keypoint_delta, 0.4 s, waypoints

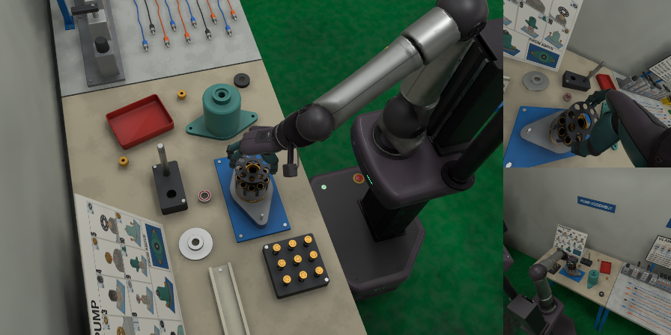R 50 1016 571, 0 100 0, -97 0 23, 82, tips 15 0 124, 24 97 125, 6 97 125, -10 43 56, -22 41 51. Base. Camera 2022, 4 87 49, 100 -4 0

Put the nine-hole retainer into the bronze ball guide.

R500506500485500503515500497t501520500i500490501m500491500r500500500l501499501 B500500500
